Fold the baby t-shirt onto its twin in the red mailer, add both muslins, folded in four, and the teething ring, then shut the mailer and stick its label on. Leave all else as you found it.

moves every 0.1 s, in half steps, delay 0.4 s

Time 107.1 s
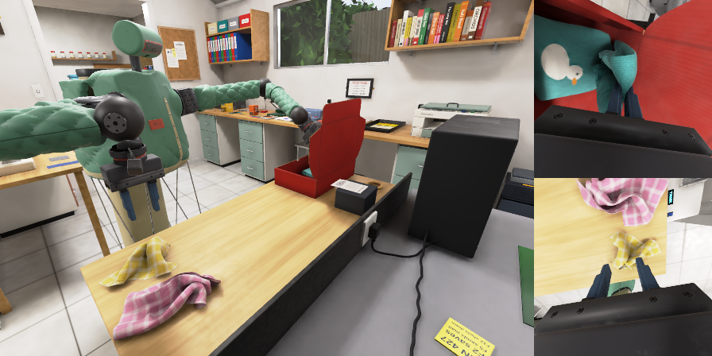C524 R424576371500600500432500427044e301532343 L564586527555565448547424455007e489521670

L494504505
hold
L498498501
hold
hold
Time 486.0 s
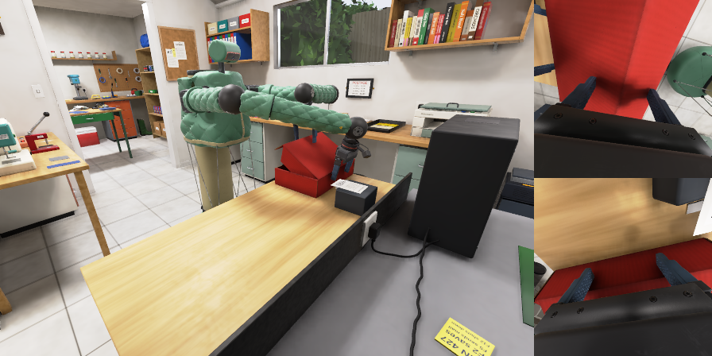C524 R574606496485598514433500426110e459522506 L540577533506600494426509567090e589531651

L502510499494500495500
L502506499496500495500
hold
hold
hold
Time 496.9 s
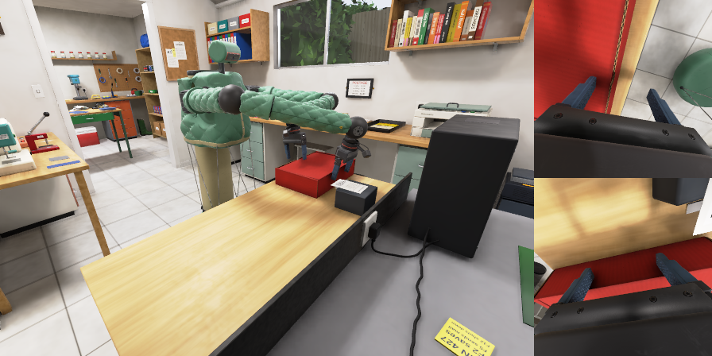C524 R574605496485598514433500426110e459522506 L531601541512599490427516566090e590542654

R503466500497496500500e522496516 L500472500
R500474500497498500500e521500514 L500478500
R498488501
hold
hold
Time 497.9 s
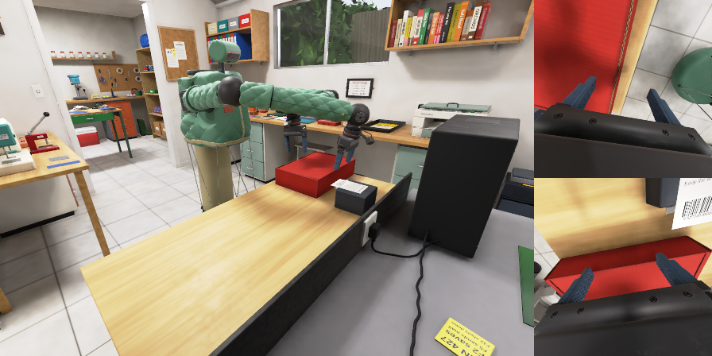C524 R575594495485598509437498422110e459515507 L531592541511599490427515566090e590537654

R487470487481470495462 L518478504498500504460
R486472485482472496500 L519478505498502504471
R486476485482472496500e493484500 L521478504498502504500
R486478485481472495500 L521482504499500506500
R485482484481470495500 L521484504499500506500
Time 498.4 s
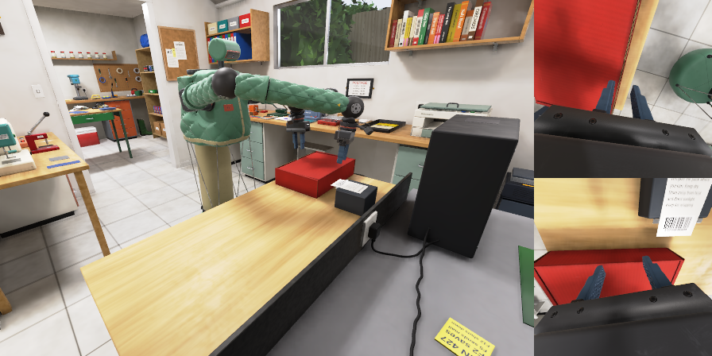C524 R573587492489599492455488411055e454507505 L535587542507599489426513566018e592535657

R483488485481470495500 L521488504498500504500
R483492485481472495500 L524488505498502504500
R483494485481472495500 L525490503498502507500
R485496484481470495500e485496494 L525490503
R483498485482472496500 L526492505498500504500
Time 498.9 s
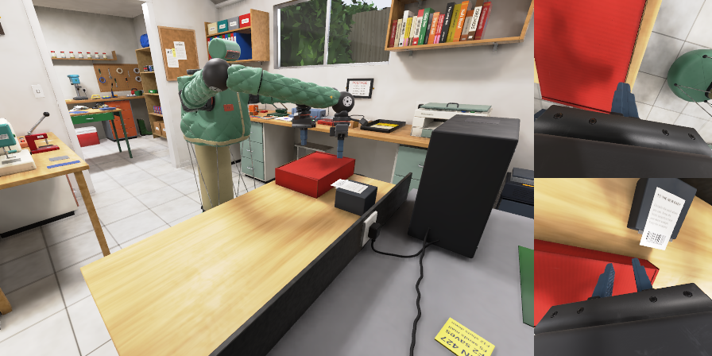C524 R569583488498596474479474406032e447499503 L540583543503599488426510567000e594535662

R482498483481472495500 L529492505498500504500
R481500485481470495500 L529492505499500506500
R479502483481470495500 L528492504499500506500
R482502483482472496500 L531494504499500506500
R481502482482472496500 L532496506498502504500e502510509
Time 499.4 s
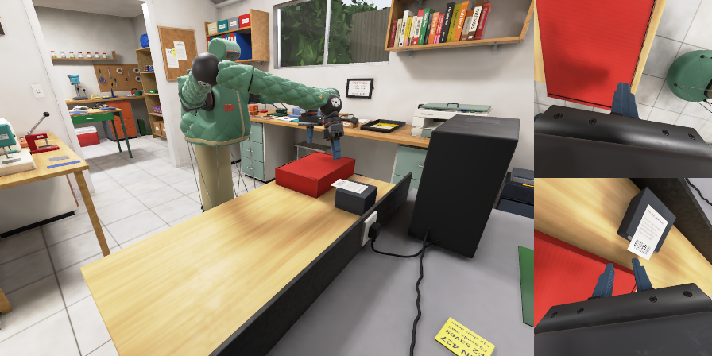C524 R565582483511590459502458409032e438495500 L548581543498599486427508567000e595536667

R482502483481470495500 L534496504498502504500e503504510
R482502483482470493500e473510488 L532494503498500507500
R483506485482472493500e476514488 L532496503498500507500
R486502485481472495500e473532481 L535494503498500504500
R487514487482470496500e468560474 L535500503498502504500
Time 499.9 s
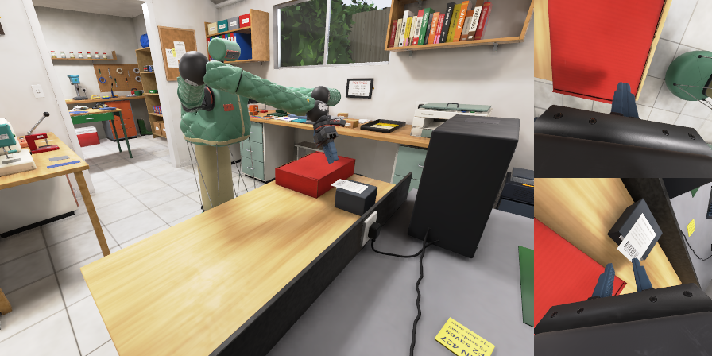C524 R561583478527582449523443421032e428494496 L556580544493599485427505568000e597537672

R494516482481470495500 L536496500498502507500
R500522477482472493500 L539496498498500507500
R506528475482472493500 L540496500498500507500
R509528478485478497500 L534498502
R506522485488482497500 L527498502500500503500
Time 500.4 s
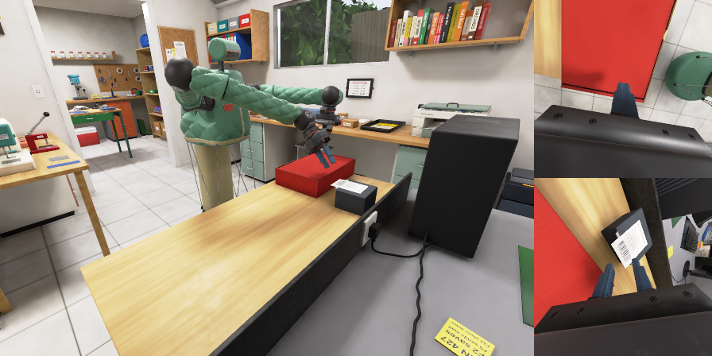C524 R557586474545571446539430440032e416498491 L565580544488598484427502569000e598537676

R504508495 L514496502
hold
hold
hold
R502500499500500500496
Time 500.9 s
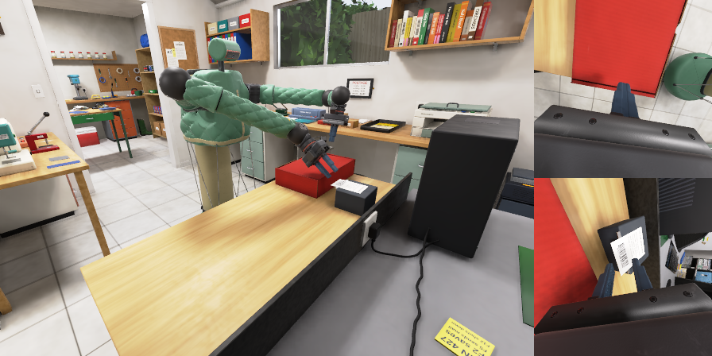C524 R559593468559562448546421459032e411506488 L574580544483597483427499569000e598539678

R504504495
R505508494501498502500
R508508491
R510510490
R510510493
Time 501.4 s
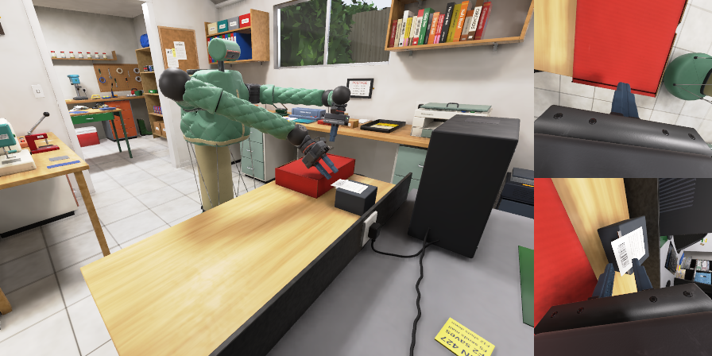C524 R559594467559562448546421459031e411507488 L574580544483597483427500569000e598539678

R510510493
R511510491501500502500
R510508493e533508507
R506502495
hold
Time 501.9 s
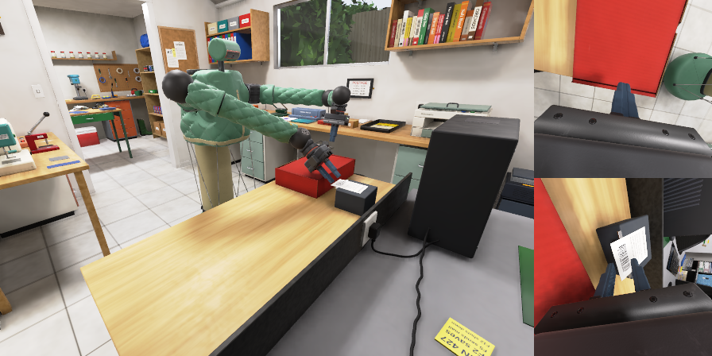C524 R562597465559562449547422459028e413509488 L574580544483597483427500569000e598539678

R500498503 L498496501
hold
hold
hold
hold
R498496501500500500494
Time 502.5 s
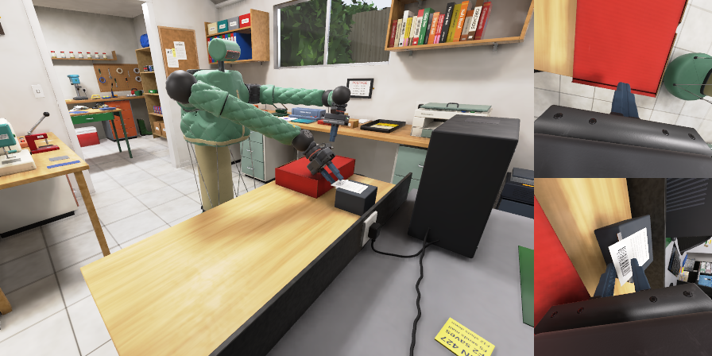C524 R564599463558563449548422458028e416509489 L574580543483597483427500569000e598539678

hold
R498496501499500498494
hold
R500498503500500500494
hold
R501498502500500500497
hold
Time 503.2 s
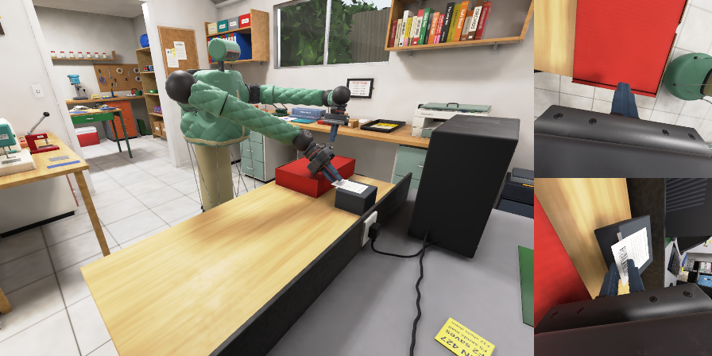C524 R564599463559563449547422459016e416509489 L574580543483597483427500569000e598540678

R498498501500500500497
hold
hold
hold
hold
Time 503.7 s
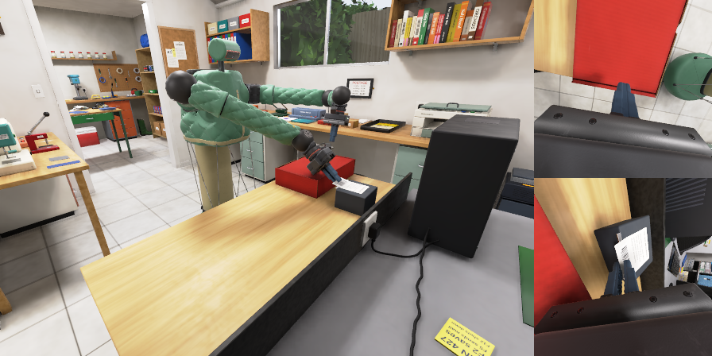C524 R564598463559562449547422459005e416509489 L574580543483597483427500569000e598540678

R497508502502500503504
hold
hold
hold
R497508502
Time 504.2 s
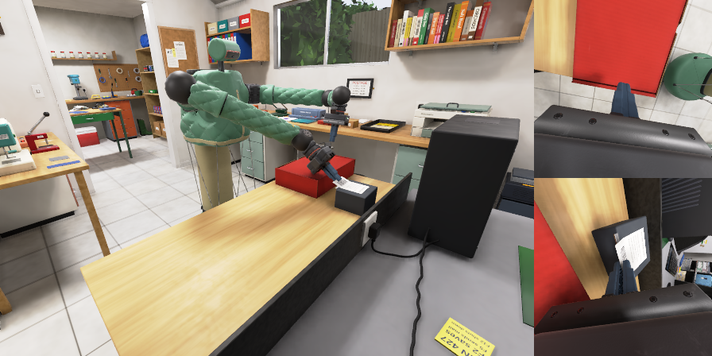C524 R564598463560561448546421460003e416510489 L574580543483597483427500569000e598540678

hold
hold
R497504502
R497500502
R497496502
R495490504
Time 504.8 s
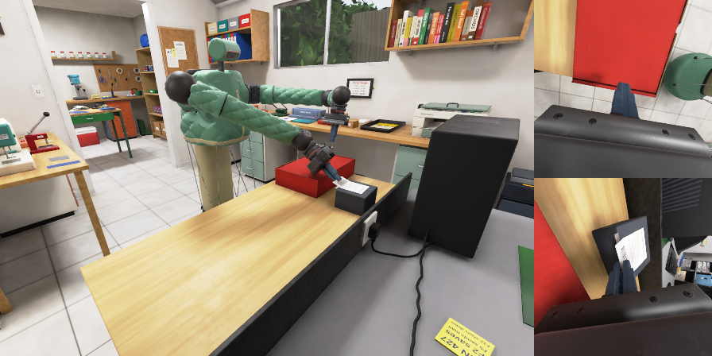C524 R564598463560561448546421460003e415510489 L574580544483597483427500569000e598540678

R494488505
R493484508502500503504
R492482509
R493480508501500502490
R495482504
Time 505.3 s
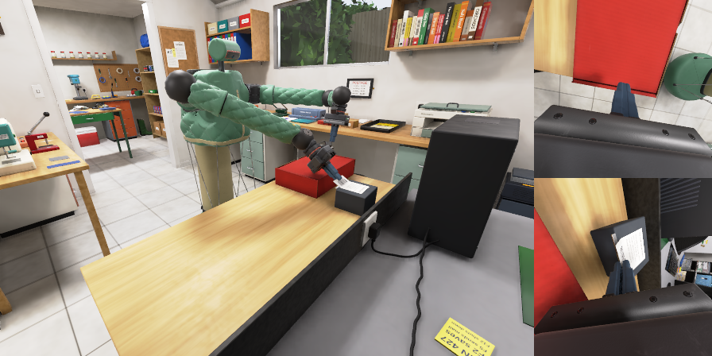C524 R564596463559562448546421459001e415509489 L574580543483597483427499568000e598540678

R495484504
R495486504
R496488505
R498490504
hold
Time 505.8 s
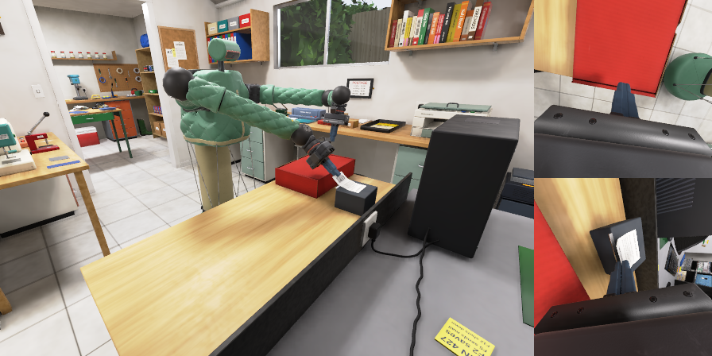C524 R563593464559563449547422459000e414506489 L574580543483597483427500569000e598539678

hold
hold
hold
R496482505497500500500e515498503
R495466506495500496500e507494502
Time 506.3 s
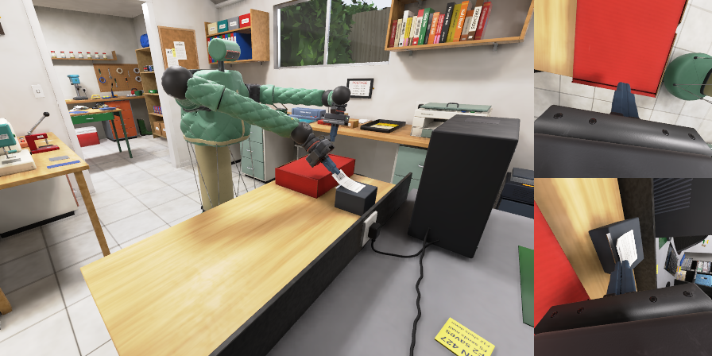C524 R563591464559563449547422459000e413505489 L574580543483597483427500569000e598540678

R491448512494500492500e496492501
R488444514491500489500e489498499
R486452518491500489500
R483470521490502490500
R484482532491502492500
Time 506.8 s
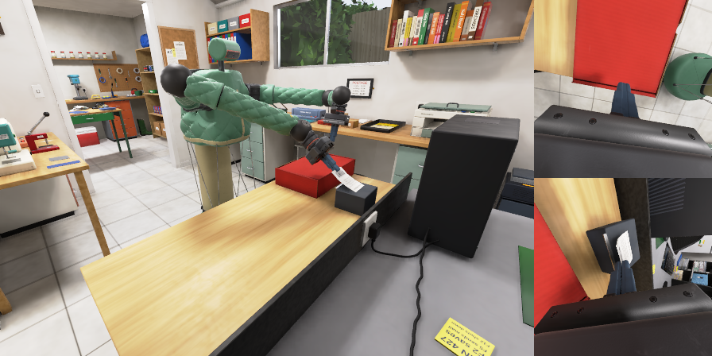C524 R562587465560561448546421460000e412503489 L574580543483597483427500569000e598539678

R486488544493500490500
R487490553493500490500
R486492561491500492500
R488492567491500492500e517516499
R488494570493500490500e521512501
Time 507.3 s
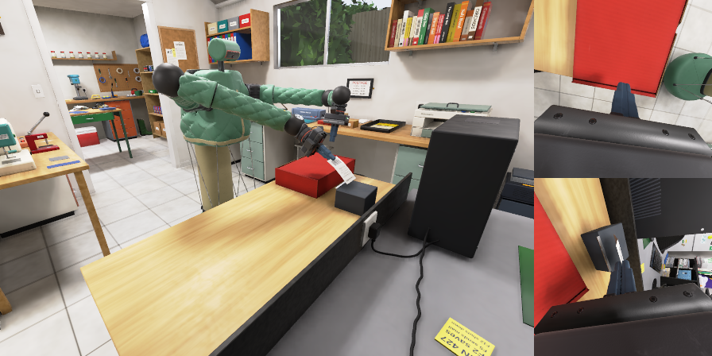C524 R558578471564551443538414466000e406503488 L574580543483597483427500569000e598539678

R488494567493500490500e520520500
R487496563491502492500e519522498
R487498558492502493500e523520500
R487500558495500494500e524516502
R484502555496500495500
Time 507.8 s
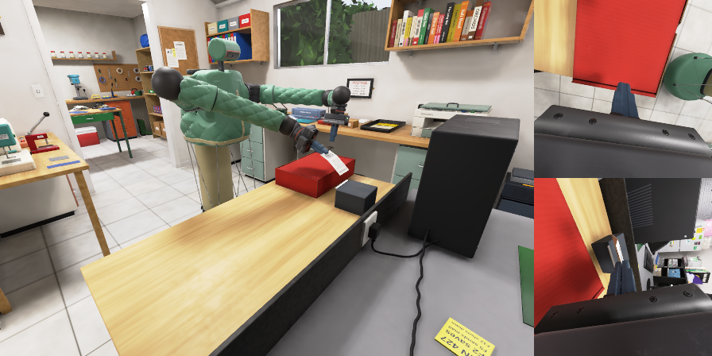C524 R555577487568541440531409472000e404506487 L574580543483597483427500569000e598539678

R484504555496500495500
R483510556496500495500
R484512555496500495500e531518504
R484514555495500496500
R484514555495500496500
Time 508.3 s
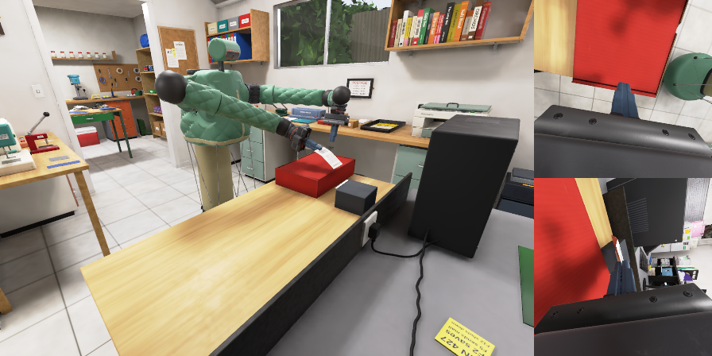C524 R552578501570534437525406477000e407509487 L574580543483597483427500569000e598539678

R483518553496502495500
R483518551496502495500
R487514543496500495500e532522506
R490510533
R493504518
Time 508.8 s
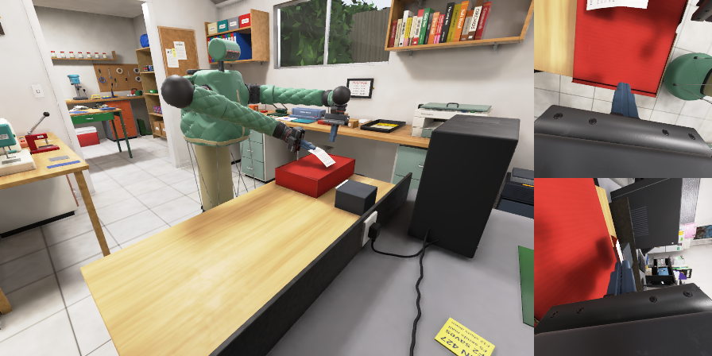C524 R548582516571529436522404481000e412513487 L574580543483597483427500569000e598540678

hold
hold
hold
L496498495
R502498499 L495500486502500499500
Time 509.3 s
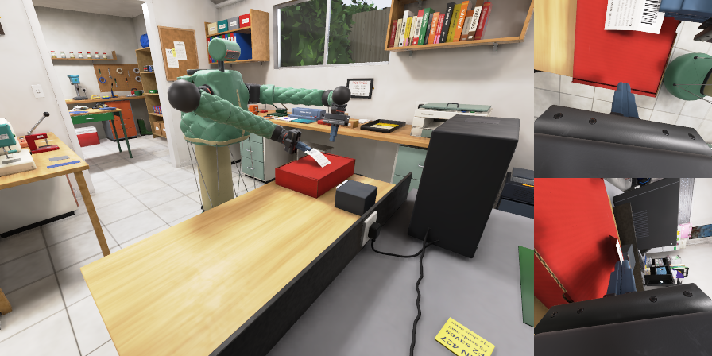C524 R545585523571526435519404482000e417517488 L574580544483597483427500569000e598539678

R503500498 L491500479503500498500
R503500498 L489500473505500496500
R503500498 L487502470505500494500
R502500499 L488502469505500494500
R498502501 L488502469504500495500
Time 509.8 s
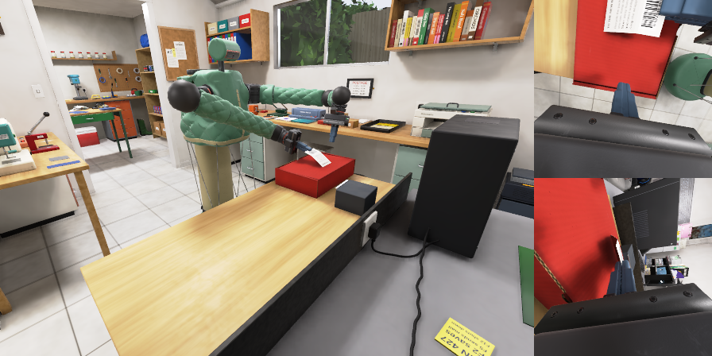C524 R546585523571526435519404482000e417517488 L574580542484597484427499569000e598540677

R498502504 L488502471505500496500
R498504504 L487502473505498496500
R498504504 L487502470504498495500
R498504504 L487504470504500495500
R498504504 L485504471504500495500
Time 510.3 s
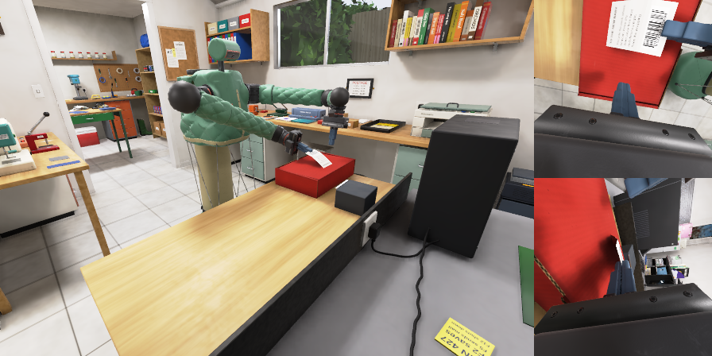C524 R546587523572526435519404482000e417518488 L571582533488599488427499568000e595538666

R496506505 L487504473505500496500e480494450
R496506505497500500500 L485504474505500496500e479494453
R496506505 L484504472504498495500e477504450
R496504505499500498500 L484506472504498495500e476508453
R496506505 L484508472504500495500e475506451
